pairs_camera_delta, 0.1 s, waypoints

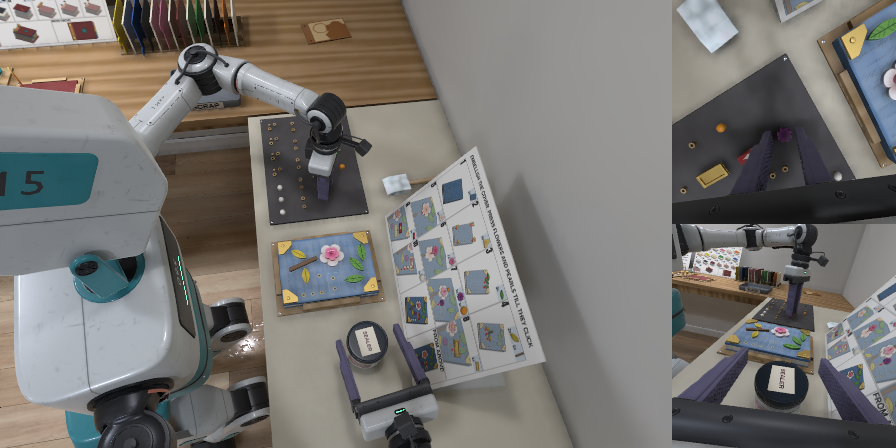R 64 222 799, -27 -65 71, 96 -22 16, 105. L -26 -90 1042, -3 49 87, -23 84 -49, 33. Base. Camera 898, 3 -49 -87

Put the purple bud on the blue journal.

R: position x=+0 y=-1 z=+1 rotation rx=-0.1 ry=-0.1 rz=-0.1 | L: position x=-2 y=+6 z=+11 rotation rx=+0.0 ry=-0.2 rz=-0.4
